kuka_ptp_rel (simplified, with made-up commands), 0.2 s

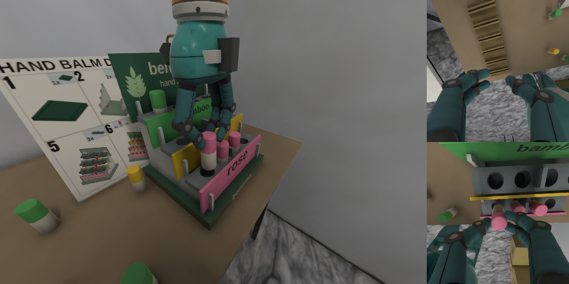R joints 92 59 -81 122 -91 81 -29, 368 -138 169, 1 -3 -100, 37 -93 3, 20, tips 0 -18 145, 12 18 146, -12 18 146. L joints 101 119 -74 129 -64 96 -54, 270 399 342, 0 1 -100, 3 -100 -1, 26, tips 0 22 145, 12 -21 146, -12 -21 147. Torso joints 478. Base. Head -30 33. Camera 185 -44 292, 73 -42 -55, -50 -87 0

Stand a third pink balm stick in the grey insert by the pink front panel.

R: PTP_REL {A1 -0.98, A2 -0.62, A3 -0.39, A4 -0.34, A5 -1.45, A6 -0.87, A7 0.17}
R: GRIP(4.6)
L: PTP_REL {A1 -0.02, A2 -0.02, A3 -0.01, A4 -0.05, A5 -0.02, A6 -0.01, A7 -0.04}
L: GRIP(26.3)
